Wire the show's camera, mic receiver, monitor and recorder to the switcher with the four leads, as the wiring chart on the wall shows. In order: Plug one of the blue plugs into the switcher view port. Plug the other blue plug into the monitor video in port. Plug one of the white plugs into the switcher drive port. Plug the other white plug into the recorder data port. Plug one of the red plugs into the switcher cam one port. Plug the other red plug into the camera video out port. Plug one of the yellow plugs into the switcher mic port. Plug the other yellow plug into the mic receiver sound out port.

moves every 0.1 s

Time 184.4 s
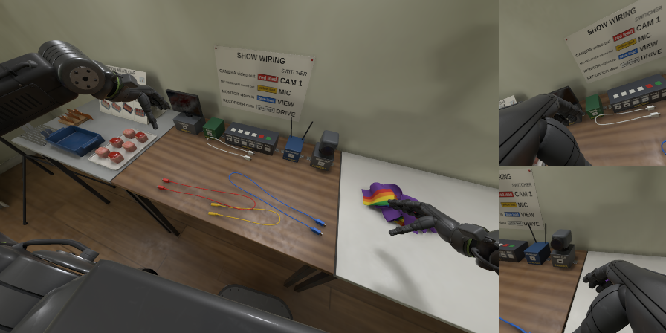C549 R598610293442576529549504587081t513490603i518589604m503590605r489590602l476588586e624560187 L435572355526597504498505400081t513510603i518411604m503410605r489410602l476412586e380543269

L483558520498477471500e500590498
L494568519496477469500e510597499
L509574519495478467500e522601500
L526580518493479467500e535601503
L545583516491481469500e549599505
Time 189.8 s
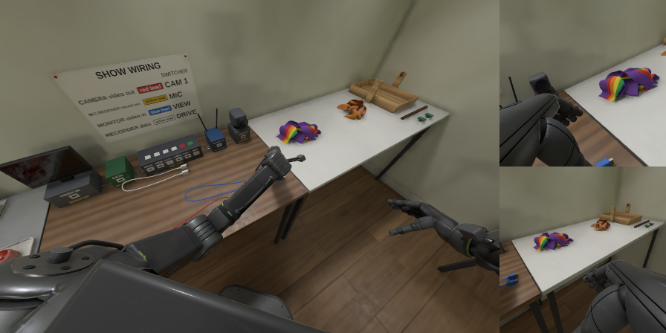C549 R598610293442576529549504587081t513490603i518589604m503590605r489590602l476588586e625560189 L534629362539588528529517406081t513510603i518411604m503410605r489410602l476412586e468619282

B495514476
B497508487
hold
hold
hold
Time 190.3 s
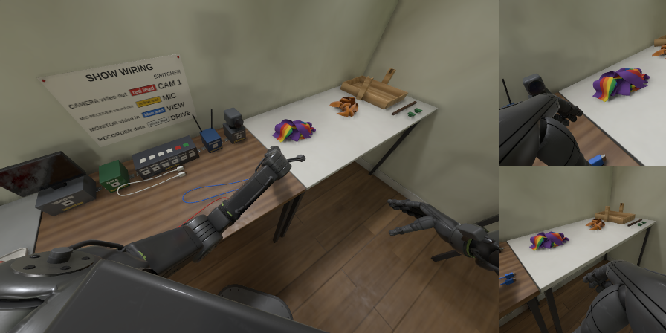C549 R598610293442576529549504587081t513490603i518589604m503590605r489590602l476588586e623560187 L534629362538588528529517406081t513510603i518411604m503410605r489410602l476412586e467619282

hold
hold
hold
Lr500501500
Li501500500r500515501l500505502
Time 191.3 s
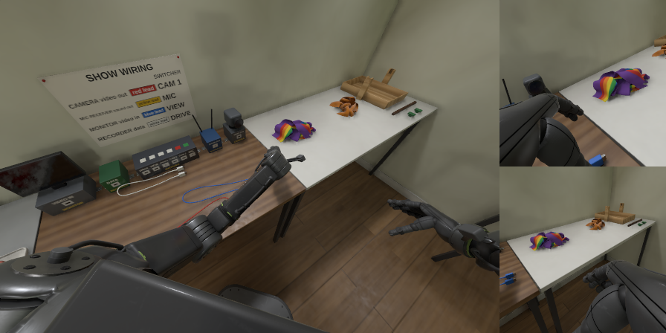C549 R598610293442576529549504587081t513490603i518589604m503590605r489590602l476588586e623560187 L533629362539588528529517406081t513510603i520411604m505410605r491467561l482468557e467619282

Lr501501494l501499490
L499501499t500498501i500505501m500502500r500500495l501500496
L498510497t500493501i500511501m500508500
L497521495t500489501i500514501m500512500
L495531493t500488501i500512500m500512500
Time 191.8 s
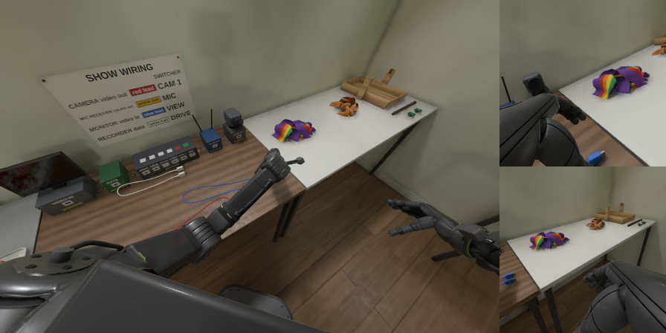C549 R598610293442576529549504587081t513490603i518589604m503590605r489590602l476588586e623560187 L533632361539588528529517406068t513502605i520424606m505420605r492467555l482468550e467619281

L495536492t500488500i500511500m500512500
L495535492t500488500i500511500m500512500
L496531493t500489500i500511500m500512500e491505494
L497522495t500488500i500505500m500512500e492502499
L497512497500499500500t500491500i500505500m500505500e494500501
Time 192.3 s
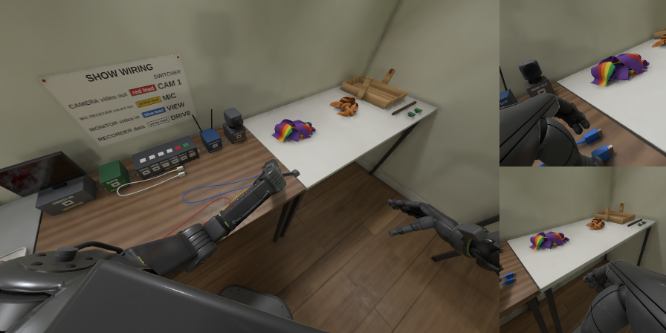C549 R598610293442576529549504587081t513490603i518589604m503590605r489590602l476588586e623560187 L532645359538588528529517406035t513485605i520437606m505438605r492467555l482468550e463622277

Lt500497500i500503500m500505500
Lt500497500
Lt500493499i500505499m500505499l500500499
Lt500499500i500501500m500501500
L499500500t499500500
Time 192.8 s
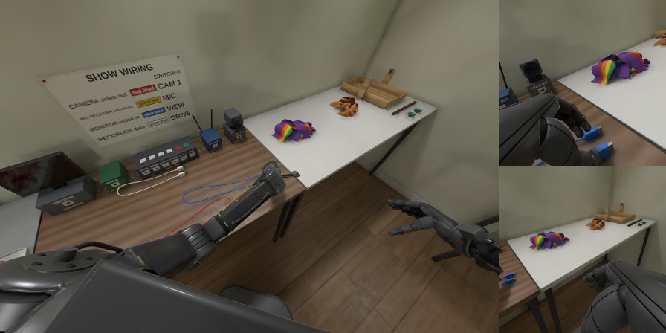C549 R598610293442576529549504587081t513490603i518589604m503590605r489590602l476588586e623560187 L532645359538588528530517406024t513479604i520442605m505442605r492467555l482468550e463622277

L501506505t500502500e500497507
L502514510501498499500e501494513
L502523512e503493512
L501528510501497499500e506495508
L500527506500498500500
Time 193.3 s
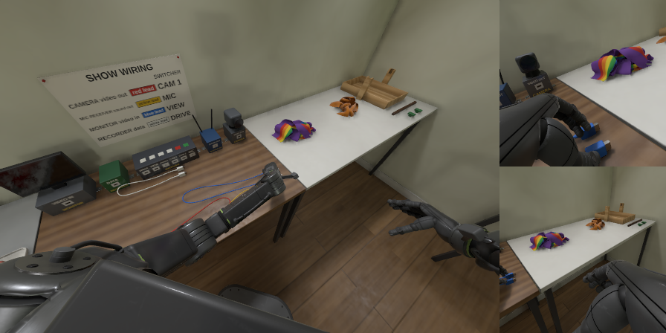C549 R598610293442576529549504587081t513490603i518589604m503590605r489590602l476588586e623560187 L533653362538587530532518407027t513480604i520441606m505441605r492467555l482468550e463621280

L500523502
L499515500
hold
hold
hold
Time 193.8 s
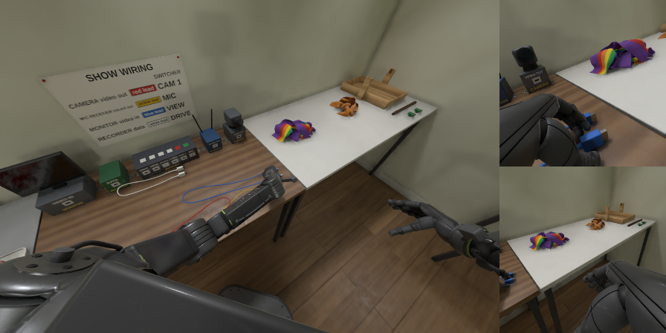C549 R598610293442576529549504587081t513490603i518589604m503590605r489590602l476588586e623560187 L533658363538588530533518407027t513480604i520441606m505441605r492467555l482468550e465620280

hold
hold
Lt500495500i500506500m500505500
hold
Li500506500m500505500
Lt500496500i500506500m500505500
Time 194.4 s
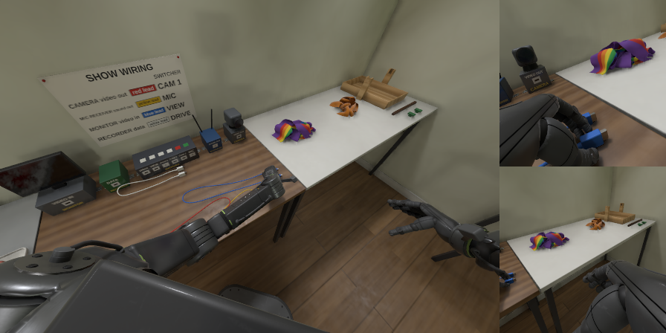C549 R598610293442576529549504587081t513490603i518589604m503590605r489590602l476588586e623560187 L533658363538588530533518407017t513476604i520447606m505446605r492467555l482468550e465620280

Lt500497500i500506500m500505500
Lt500496500i500506500m500505500
Lt500496500i500507500m500505500
Lt500501500i500502499m500505500
Lt500499500i500503499m500502500
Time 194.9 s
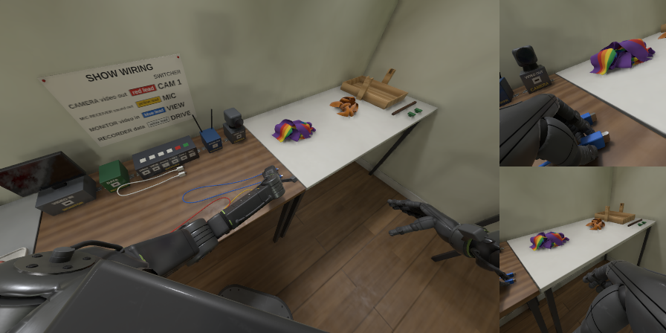C549 R598610293442576529549504587081t513490603i518589604m503590605r489590602l476588586e623560187 L533658363538588530533518407008t513474605i520453607m505452606r492467555l482468550e465620280

Lt501483494i498510496m500507496r500499499
Lt504466483i496517492m499513491r500500498l500499498
Lt507457472i494523488m498519487r500500497l501500498
Ll501500498
Lt507459473i494523487m498520487r500500498l501500498
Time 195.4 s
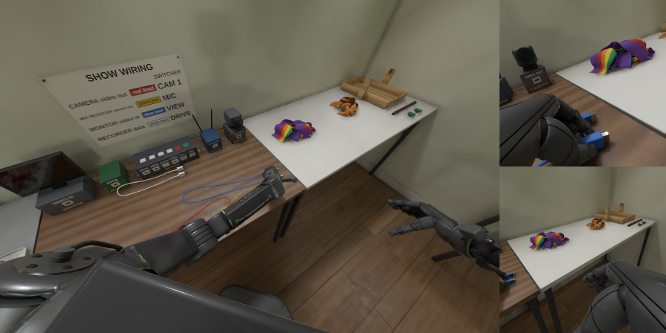C549 R598610293442576529549504587081t513490603i518589604m503590605r489590602l476588586e623560187 L533658363538588530533518407004t513471604i520454606m506453605r492467553l483467548e465620280

Lt507460474r500500498
Lr500500498l500500498
hold
Lr500500498l500500498
hold
Lr500499498l502502504
Ll502502504
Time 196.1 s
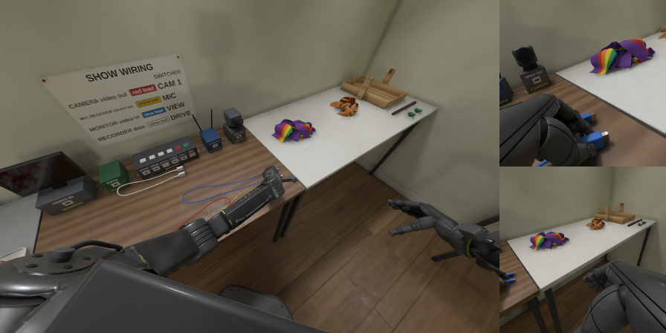C549 R598610293442576529549504587081t513490603i518589604m503590605r489590602l476588586e623560187 L533658363538588530533518407004t512471604i520454606m505453605r492467549l483468545e465620280

Ll502502504
Ll502502503
hold
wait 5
L499486500499499498500
L497471499499497496500
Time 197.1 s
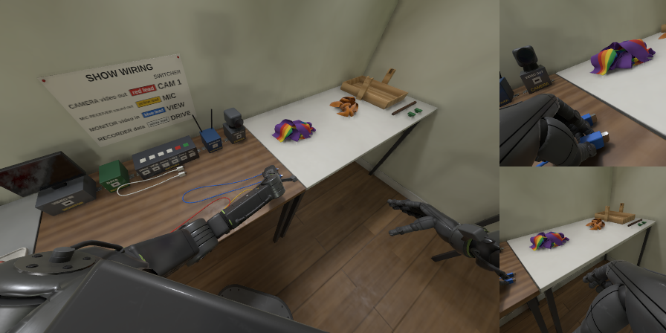C549 R598610293442576529549504587081t513490603i518589604m503590605r489590602l476588586e623560187 L533656363538587530534517407004t512471604i520454606m505453605r492466549l485471550e465620280

L492454499497493492500
L483445498496490488500
L469445497494487484500e485504497
L455452496494485482500e477507493
L442465495493484481500
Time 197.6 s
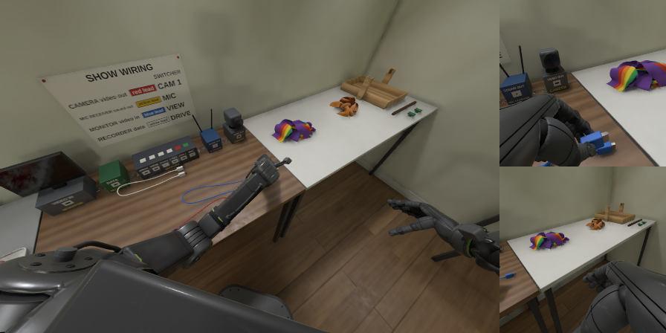C549 R598610293441576529549504587081t513490603i518589604m503590605r489590602l476588586e623560187 L524637362549581531549504413004t512471604i520454606m505453605r492466549l485471550e460622279

L434477494492483480500
L429487494492482479500e460510481
L426493493492481478500e454507481
L425497493492480477500e455506479
L425499493491480477500e461506475
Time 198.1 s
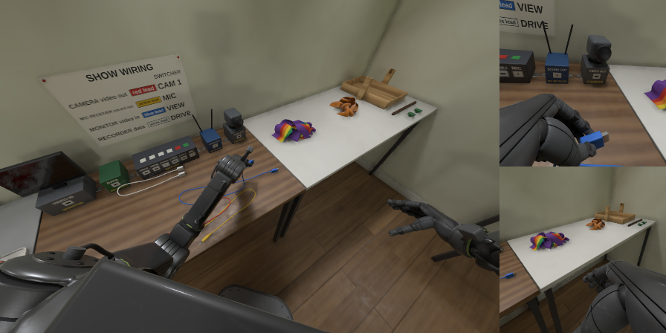C549 R598610293441576529549504587081t513490603i518589604m503590605r489590602l476588586e624560187 L497632360563569536566478428004t512471604i520454606m505453605r492466549l485471550e445626271

L426500493491480476500e468505473
L426500492491480476500e473504472
L426500492491479476500e476503473
L426500492491479476500e477501475
L426500493491479476500e466496479
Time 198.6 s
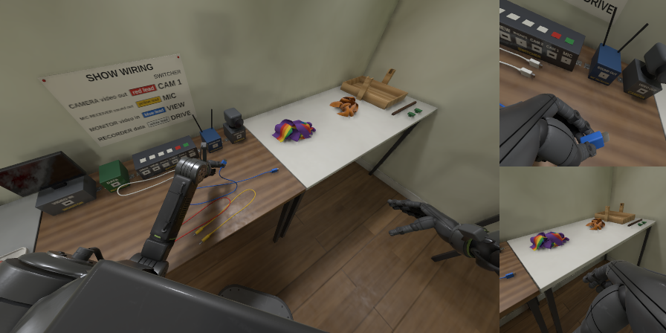C549 R598610293441576529549504587081t513490603i518589604m503590605r489590602l476588586e624560187 L469631358571552547570447452004t512471604i520454606m505453605r492466549l485471550e434627261

L427500493491479476500e453488482
L427500493491479476500e442481483
L428499492491479476500e438475482
L431499492491480477500e441471482
L436498493492482478500e455476484
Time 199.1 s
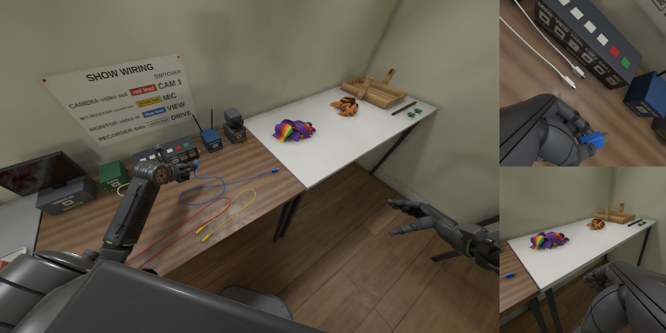C549 R598610293442576529549504587081t513490603i518589604m503590605r489590602l476588586e624560187 L442631356570535562558422478004t512471604i520454606m505453605r492466549l485471550e414621253

L443498494493484481500e471483486
L453498495494487485500
L468499496496491490500
hold
hold
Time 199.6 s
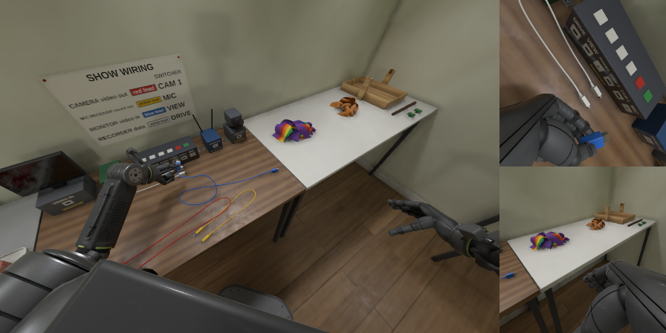C549 R598610293442576529549504587081t513490603i518589604m503590605r489590602l476588586e624560187 L427631355566528570546412491004t512471604i520454606m505453605r492466549l485471550e406616249

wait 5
L501500499
hold
hold
hold
hold
L487500498499497496500e494496498
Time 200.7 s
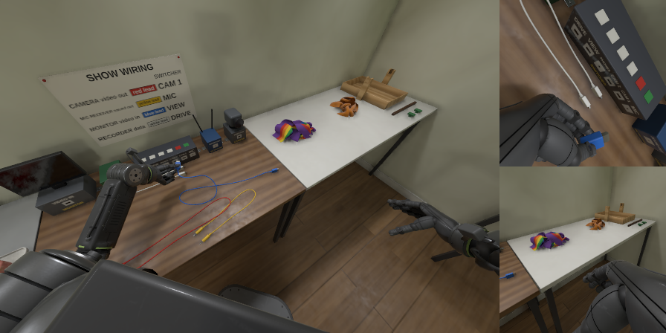C549 R598610293442576529549504587081t513490603i518589604m503590605r489590602l476588586e624560187 L427631355566528570546412492004t512471604i520454606m505453605r492466549l485471550e406616249

L473501497497494492500e485489495
L457503496495490487500e484488493
L448508495494487484500e488490494
L445516496494485483500
L449525497494485483500
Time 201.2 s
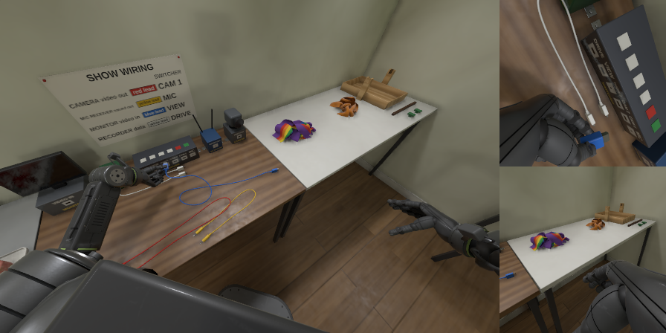C549 R598610293442576529549504587081t513490603i518589604m503590605r489590602l476588586e624560187 L412633354561522576532405502004t512471604i520454606m505453605r492466549l485471550e402613247

L459535500494485484500
L470542503494487485500
L480543507495489488500
L486538511496492491500
L488527514498494495500
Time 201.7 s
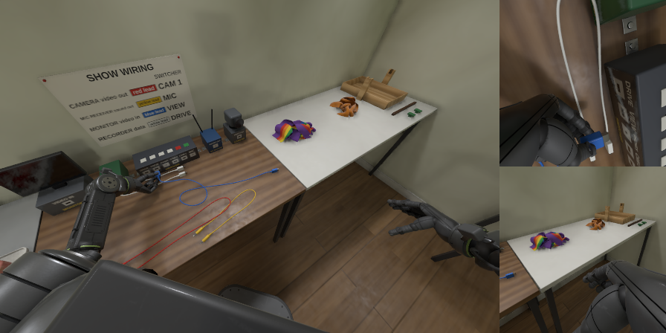C549 R598610293442576529549504587081t513490603i518589604m503590605r489590602l476588586e624560187 L400648356551517584512401512004t512471604i520454606m505453605r492466549l485471550e405615251

L490516514
L492508511499498499500
hold
hold
hold
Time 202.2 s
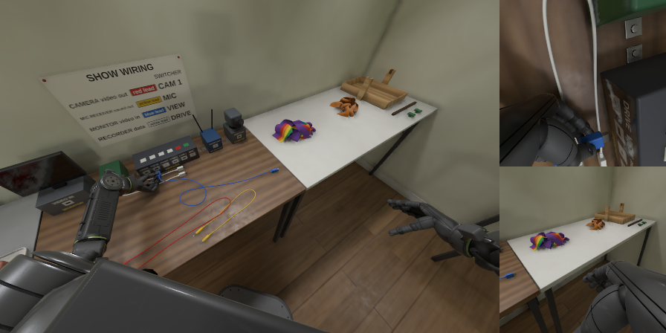C549 R598610293442576529549504587081t513490603i518589604m503590605r489590602l476588586e624560187 L397652360549517585509401514004t512471604i520454606m505453605r492466549l485471550e406615256

L500499499
hold
L500499500
L498500504502501496500
L496501508504501493500
L495501508504501493500
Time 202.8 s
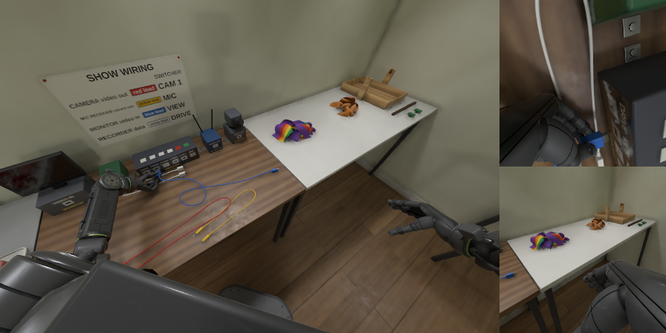C549 R598610293442576529549504587081t513490603i518589604m503590605r489590602l476588586e624560187 L396652362550513585505401512004t512471604i520454606m505454605r492466549l485471550e406615258

L495501506
L496500504
L497500504
L497500504
L497500504
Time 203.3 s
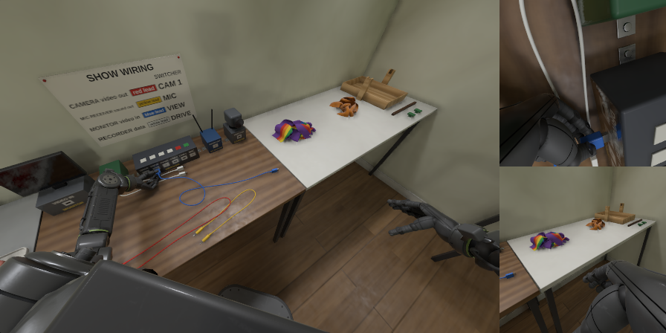C549 R598610293442576529549504587081t513490603i518589604m503590605r489590602l476588586e624560187 L395652364551511585502401511004t512471604i520454606m505454605r492466549l485471550e407614262

L497500503
hold
hold
hold
hold
L498499503
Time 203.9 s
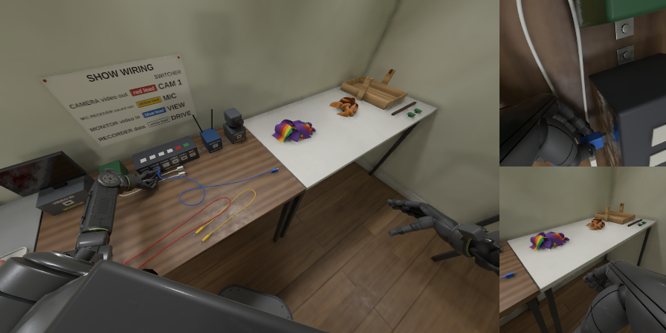C549 R598610293442576529549504587081t513490603i518589604m503590605r489590602l476588586e624560187 L394652365551511585502401511004t512471604i520454606m505454605r492466549l485471550e406614263

L497499504
L497498506
L497498507
L496498508
L496497508
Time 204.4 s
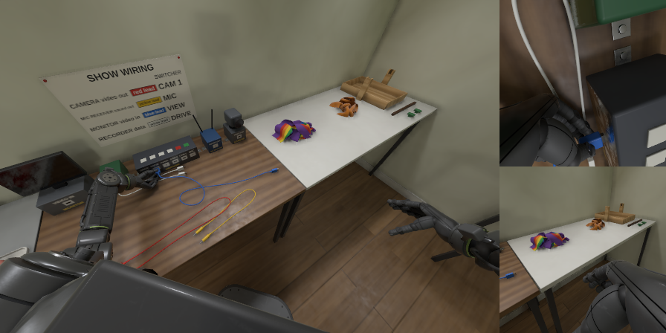C549 R598610293442576529549504587081t513490603i518589604m503590605r489590602l476588586e624560188 L394652366551511585502401511004t511471604i519454606m505453605r492466549l485471550e406613264

L495496509
L495496510
hold
hold
hold
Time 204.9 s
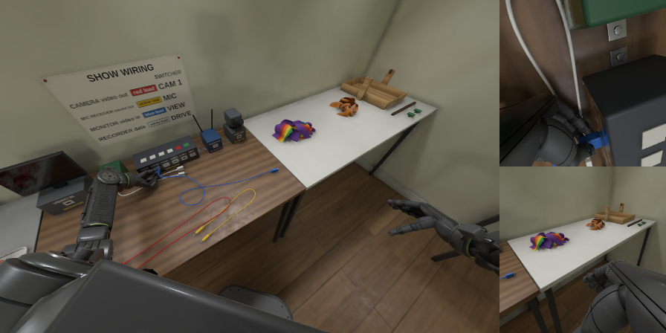C549 R598610293442576529549504587081t513490603i518589604m503590605r489590602l476588586e624560188 L393652367551511585502401512004t511470603i519454606m505453605r492466549l485471550e406613266

hold
L498498504
L500499502
L501500500
L501500498
L502500497
L502500497
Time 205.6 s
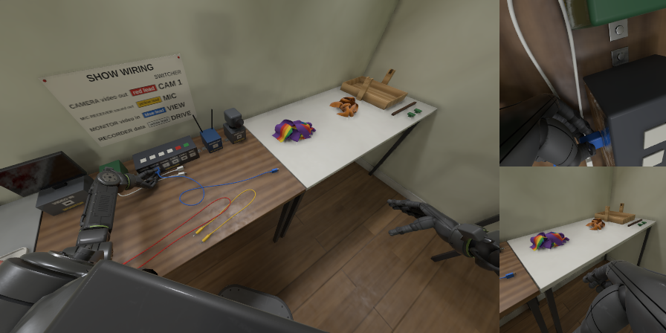C549 R598610293442576529549504587081t513490603i518589604m503590605r489590602l476588586e624560187 L394652366551511585502401511004t512471604i520454606m505453605r492466549l485471550e407613264

L502500497
hold
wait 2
L501500498t501495499i500497499m500494501r500500507l499498501
L501500499t500508501i501486499m500489500
L501499499t500509501m499487500
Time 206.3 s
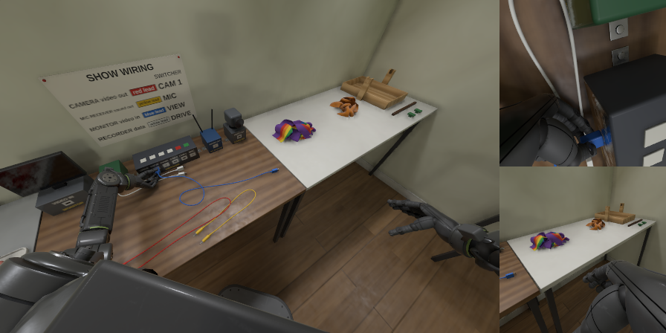C549 R598610293442576529549504587081t513490603i518589604m503590605r489590602l476588586e624560187 L394652365551510585502401510009t513471604i520450605m506450605r492466553l483470551e407613263

L500499498t499509501i500489499m499489500
L500500498t500503500i499499500m499489500l500499500
Lt500499500i499503501
Li500504501m499491501
L500502497l500499500
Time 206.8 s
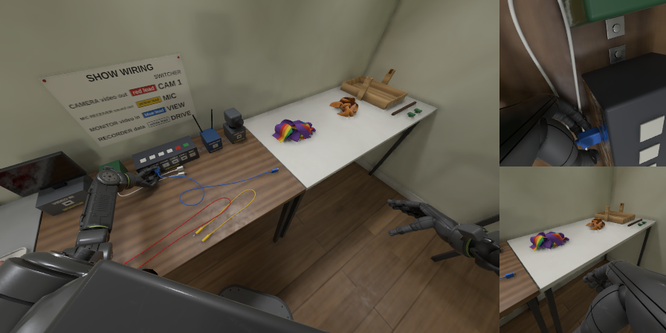C549 R598610293442576529549504587081t513490603i518589604m503590605r489590602l476588586e624560187 L394651366551510585503401510021t513478605i520443606m505445604r492466555l483468551e406613264

Lm499491502
hold
L498501495l500500499
L491495484
L484487473500501500500l500500499
L484469468502505505500m500494501
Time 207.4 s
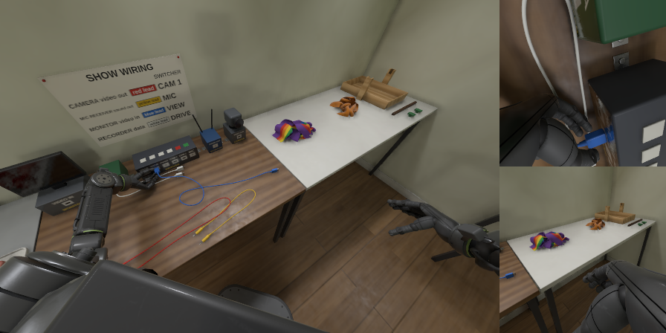C549 R598610293442576529549504587081t513490603i518589604m503590605r489590602l476588586e624560187 L391649361551511585503401511024t513477605i520444606m504438606r492466555l482468550e405613260

L492453470504509511500m500498501
L515450479506513516500m501505500
L539458488507515519500m501507500
L557472497508517521500m501506499e497500483
L567484502508518522500
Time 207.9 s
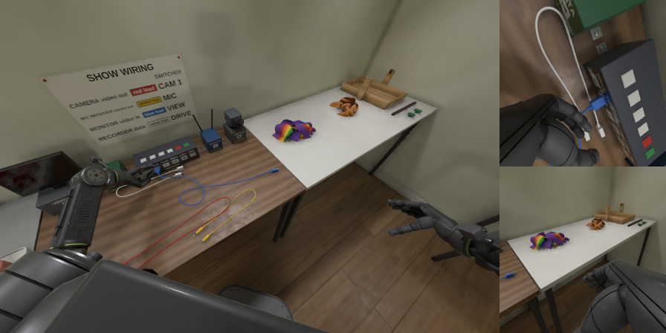C549 R598610293442576529549504587081t513490603i518589604m503590605r489590602l476588586e624560187 L401634355562518577527404501021t513477605i520444606m506443606r492466555l482468550e401612250

L571493505509519523500
L573498507510520524500
L574500508510521525500
L574501508510521526500
L574501508510521526500
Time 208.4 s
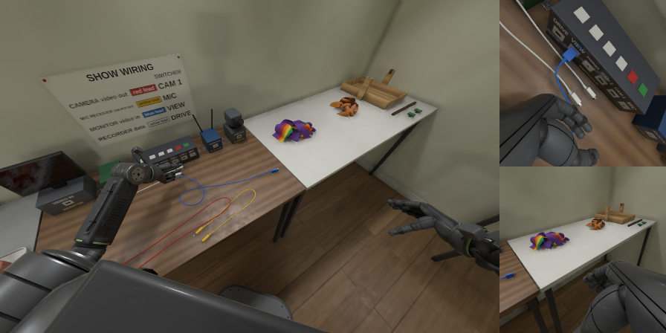C549 R598610293442576529549504587081t513490603i518589604m503590605r489590602l476588586e624560187 L430634358572532561555419479021t513477605i520444606m506444605r492466555l482468550e403614251

L573501508510521526500
L573501508510522527500
L573500508510522527500e518505531
L573500508510522527500e522505534
L574501507510521527500e527506535
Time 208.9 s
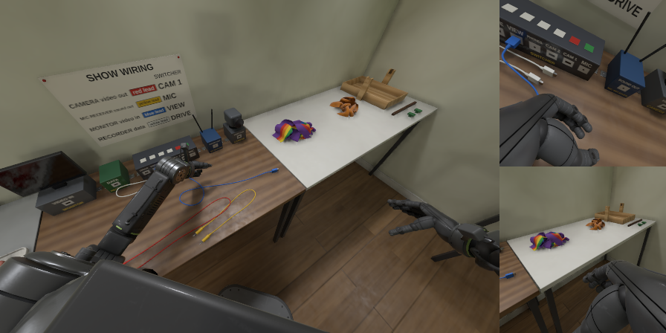C549 R598610293442576529549504587081t513490603i518589604m503590605r489590602l476588586e624560187 L459635361572552545569447451021t513477605i520444606m506444605r492466555l482468550e410616262

L574501507511521527500
L574501507511521527500
L574501508510521526500
L574500508510521526500
L575501508509520525500e547499536
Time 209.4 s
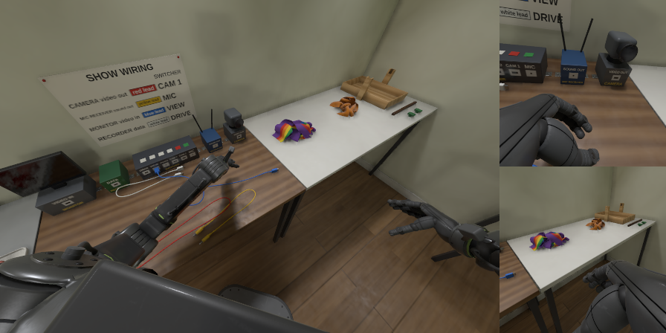C549 R598610293442576529549504587081t513490603i518589604m503590605r489590602l476588586e624560187 L488637364561572535565480427021t513477605i520444606m506444605r492466555l482468550e424618276

L575501507509519524500e549496535
L575503507509518523500e551493532
L573505507509518522500
L569509506508517520500
L563513505507515518500
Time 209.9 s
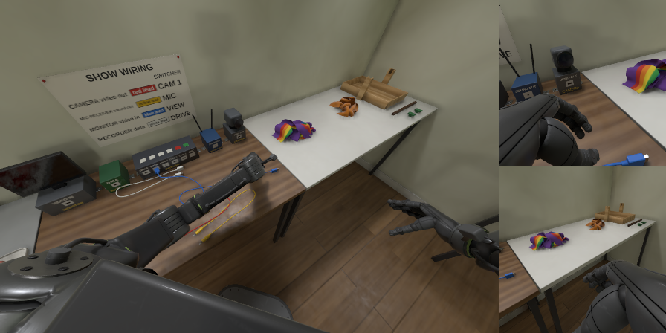C549 R598610293442576529549504587081t513490603i518589604m503590605r489590602l476588586e623560186 L516640367544584531547507412021t513477605i520444606m506444605r492466555l482468550e444616288

L552518504505512515500
L539520503504509512500
L524516501
L511510500501503503500
hold
